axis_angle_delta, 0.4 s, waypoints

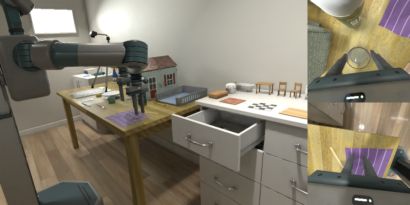R 553 -247 118, 0 0 -100, -100 1 0, 34. L 654 94 132, 0 0 -100, -87 -48 0, 93. Base. Camera -23 -1204 484, 56 78 -27, 79 -60 -9

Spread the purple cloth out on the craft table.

right position: 1.0 -0.1 -2.7; rotation: -0.45 -0.87 0.23 0.1
left position: -1.0 0.8 5.4; rotation: -0.32 -0.13 -0.94 1.6
base: 0.0 0.0 0.0
